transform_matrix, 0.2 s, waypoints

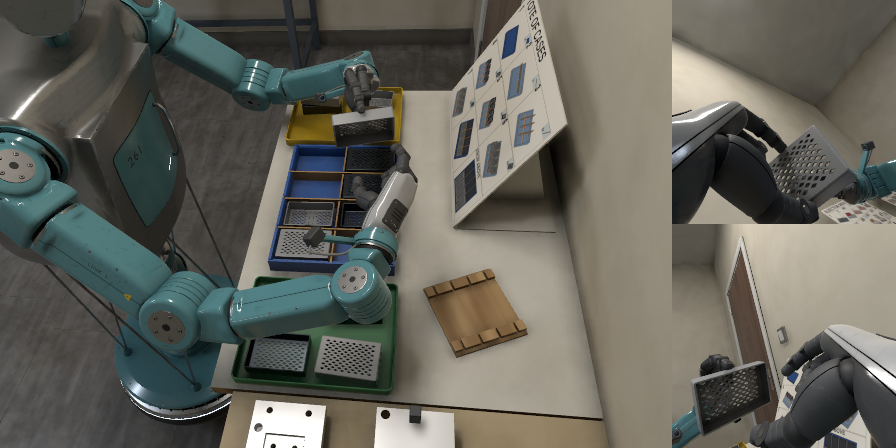R 595 -108 235, -31 92 -25, 74 40 53, 42, tips 15 8 124, 15 86 125, 6 43 74. L 563 -9 247, 19 -95 -24, -2 24 -97, 41, tips 15 -7 125, 15 -83 126, 7 -44 64. Base. Camera 647 -716 826, -13 63 -76, 99 11 -8
right matrix: -0.589 0.745 -0.314 0.595 0.017 0.400 0.916 -0.108 0.808 0.534 -0.248 0.235; gripper: 0.042; thumb: 0.015 0.008 0.124; index: 0.015 0.086 0.125; middle: 0.006 0.043 0.074
left matrix: -0.982 -0.023 0.189 0.563 -0.189 0.241 -0.952 -0.009 -0.023 -0.970 -0.241 0.247; gripper: 0.041; thumb: 0.015 -0.007 0.125; index: 0.015 -0.083 0.126; middle: 0.007 -0.044 0.064
base: 0.000 0.000 0.000

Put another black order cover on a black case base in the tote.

right matrix: -0.665 0.662 -0.345 0.591 0.066 0.513 0.856 -0.122 0.744 0.547 -0.385 0.218
left matrix: -0.987 -0.030 0.160 0.552 -0.158 0.392 -0.906 -0.011 -0.036 -0.919 -0.392 0.231; gripper: 0.026; thumb: 0.015 -0.017 0.124; index: 0.016 -0.071 0.125; middle: 0.007 -0.044 0.063
